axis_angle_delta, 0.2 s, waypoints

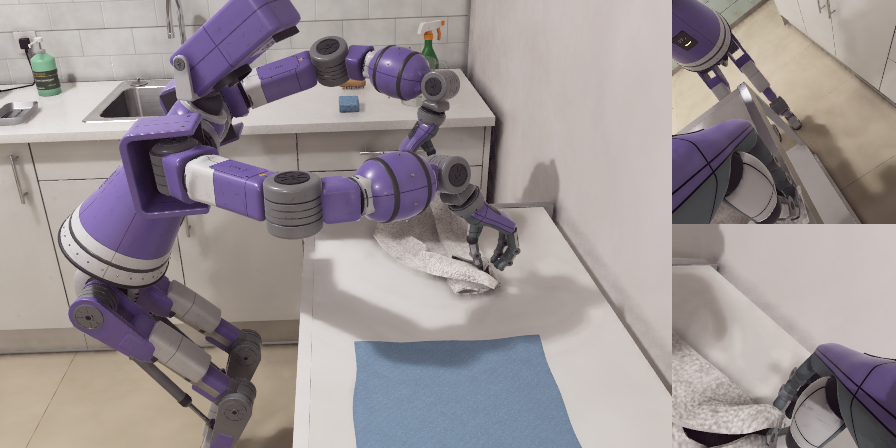R 668 -255 51, -2 0 -100, 98 18 -2, 19, tips 15 28 125, 21 62 125, 4 62 125, -13 62 122. L 594 105 84, 37 0 -93, 93 0 37, 2, tips 14 -32 126, 19 -48 125, 3 -49 126, -13 -46 122. Camera 376 -1399 712, 0 89 -45, 100 -2 -3

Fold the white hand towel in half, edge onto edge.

right position: 0.4 0.1 0.0; rotation: -0.24 -0.94 0.26 0.1; gripper: 1.0; thumb: 0.0 0.5 0.0; index: 0.0 -0.5 0.0; middle: 0.0 -0.5 0.0; ring: 0.0 -0.5 0.0
left position: 0.0 0.0 0.0; gripper: 0.0; thumb: 0.3 -2.5 -0.8; index: 0.0 1.2 -0.5; middle: 0.2 0.9 -0.5
